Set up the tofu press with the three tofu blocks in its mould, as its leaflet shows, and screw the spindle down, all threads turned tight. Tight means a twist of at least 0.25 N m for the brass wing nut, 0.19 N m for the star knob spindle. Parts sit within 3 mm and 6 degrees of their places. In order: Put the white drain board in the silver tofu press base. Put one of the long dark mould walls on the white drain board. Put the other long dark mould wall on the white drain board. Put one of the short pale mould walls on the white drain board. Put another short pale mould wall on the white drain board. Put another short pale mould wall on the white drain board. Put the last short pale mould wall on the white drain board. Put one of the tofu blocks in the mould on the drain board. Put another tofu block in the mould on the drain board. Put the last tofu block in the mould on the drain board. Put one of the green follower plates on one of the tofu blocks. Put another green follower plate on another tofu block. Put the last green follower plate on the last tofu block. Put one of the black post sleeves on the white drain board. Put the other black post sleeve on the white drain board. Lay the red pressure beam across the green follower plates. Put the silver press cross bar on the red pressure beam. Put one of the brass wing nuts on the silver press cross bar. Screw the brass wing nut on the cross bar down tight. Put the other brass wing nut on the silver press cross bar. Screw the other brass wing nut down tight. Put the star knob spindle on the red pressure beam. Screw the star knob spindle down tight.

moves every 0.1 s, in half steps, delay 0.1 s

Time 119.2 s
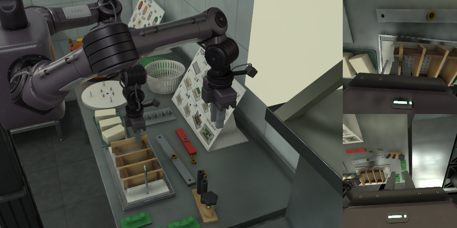C536 R528657458500600500535501406024e467577415 L461733533500600500534500406006e436621588

L496508500
L498508501
L498510501
L498510501
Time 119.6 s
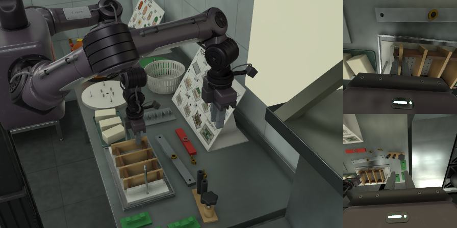C536 R528657458500600500535501406024e467577415 L461736533500600500534500406006e436623588

L498508501
L496508500
L496508500
hold
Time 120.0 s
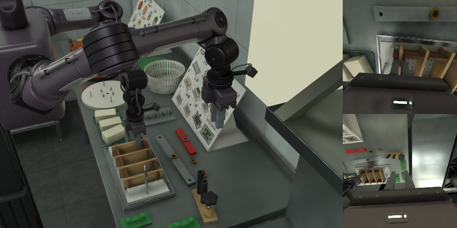C536 R528657458500600500535501406024e467577415 L461738533500600500534500406006e436624587

hold
L498498501
hold
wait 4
L496500502500500500513
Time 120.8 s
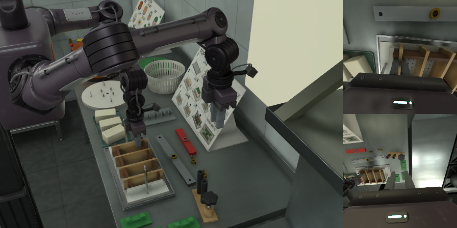C536 R528657458500600500535501406024e467577415 L461738533500600500534500406006e436624588

hold
hold
hold
L498498501
hold
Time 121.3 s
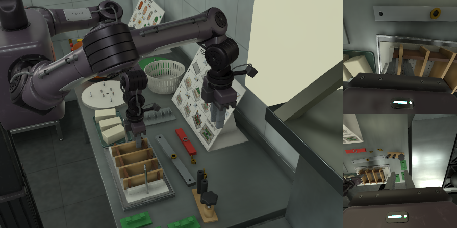C536 R528657458500600500535501406024e467577415 L461738533500600500534500406019e436624588

hold
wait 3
L496482502
L496464502
L497450504
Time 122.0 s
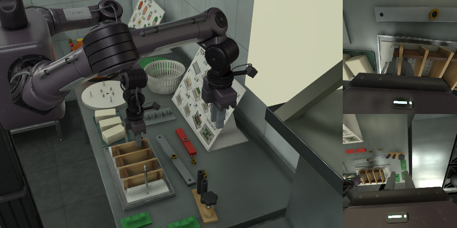C536 R528657458500600500535501406024e467577415 L461734533500600500534500406019e436622589

L499444510500498500540
L498454530500496500540
L497470554500492500540
L488488579500486500540
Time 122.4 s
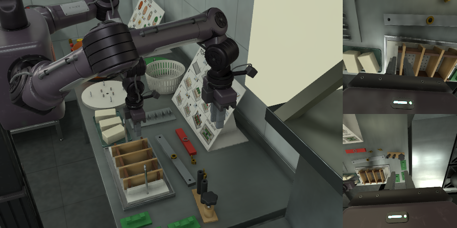C536 R528657458500600501535501406024e467577415 L461724539500600500538500407020e431615595

L475500596500482500540e447490558
L453502589500480500529e438492561
L432504571500480500500e437496555
L416512543502482499500e435518551
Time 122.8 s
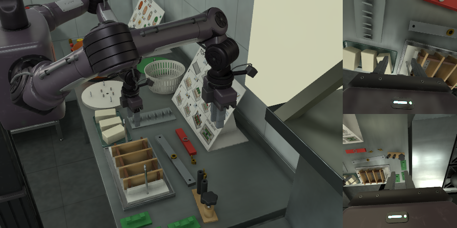C536 R528656458500600500535500406024e466577415 L452725558500600500551500414064e417613609

L408524520502484499500e441538543
L420536503500486500500e460538526
L438542495500490500500e475540513
L463536495e485540506
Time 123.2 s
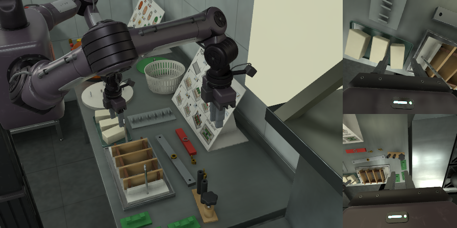C536 R528656458500600500535501406024e467577415 L435732560500600500560500420064e407622616

L483526498e490530503
L494512501500498500500e497514499
Le501504497
hold
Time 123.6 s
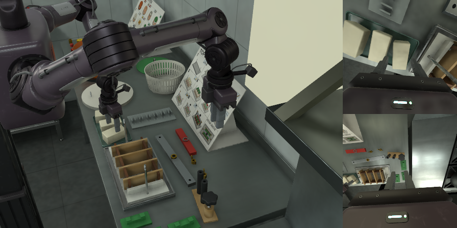C536 R528657458500600500535500406024e467577415 L433736560500600500560500420064e405626616

hold
L497500499
hold
L499500498
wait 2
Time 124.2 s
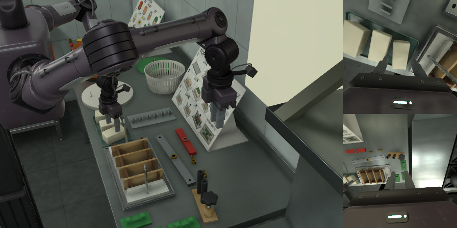C536 R528657458500600500535501406024e467577415 L433736560500600500560500420064e406626616

hold
L499506498
L498516496500502500497
L496524497
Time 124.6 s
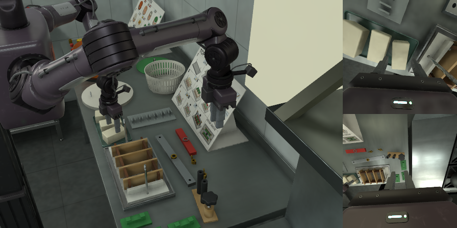C536 R528656458500600500535500406024e467577415 L433738559500600500560500420064e406627616

L498526501
L500522500500500500497
L499516498
L497508499500500500497
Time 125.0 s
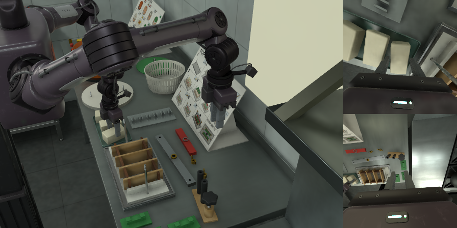C536 R528656458500600500535500406024e467577415 L433743559500600500560500420058e408630615

hold
hold
L498498501500500500497
hold
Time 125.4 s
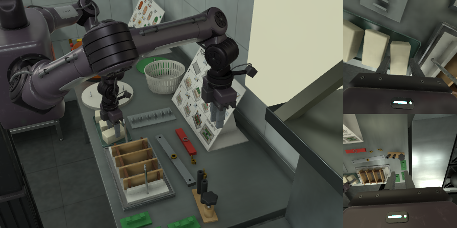C536 R528656458500600500535501406024e467577415 L433743559500600500560500420052e408630615

L497500499500500500497
L497500499
L497500499499500498497
hold
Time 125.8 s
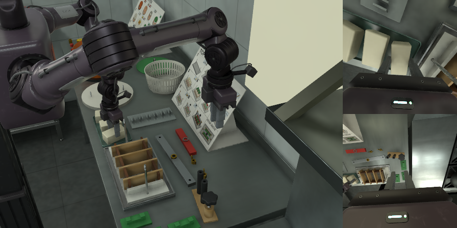C536 R528656458500600500535501406024e467577415 L433743559500600500560500420048e407630615

hold
L497500499500500500497
hold
hold
L498500501500500500497
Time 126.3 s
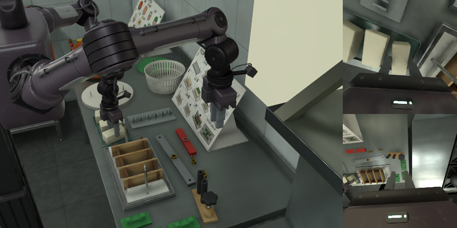C536 R528656458500600500535500406024e467577415 L433743559500600500560500420045e407630615

hold
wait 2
L497500499500500500497
L497500499500500500496
hold
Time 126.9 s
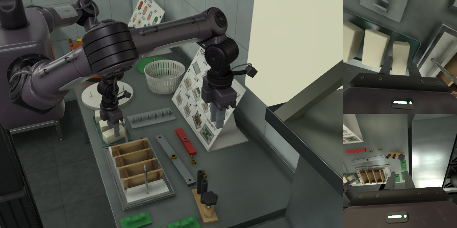C536 R528656458500600500535501406024e467577415 L433743559500600500560500420041e407630615

hold
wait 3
L498490501
L497480499
L498468496
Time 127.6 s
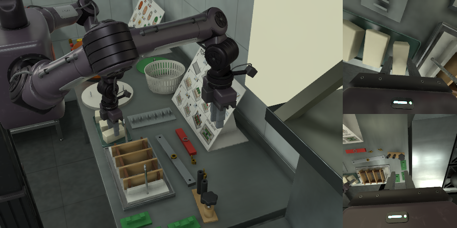C536 R528657458500600500535500406024e467577415 L433741559500600500560500420040e407629615

L494458489
L492454473502502499500
L487452455502504499500
L483448439500506500500e544484476
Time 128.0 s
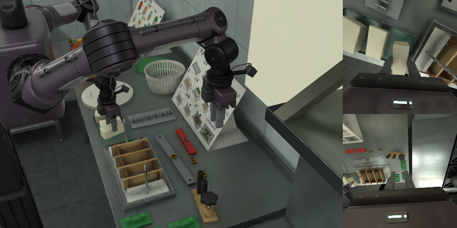C536 R528656458500600500535500406024e467577415 L431731554500600500558500419040e409626614

L479446427500506500500e556486465
L486448424500506500500e565486451
L496452422500508500500
L518462424500510500500
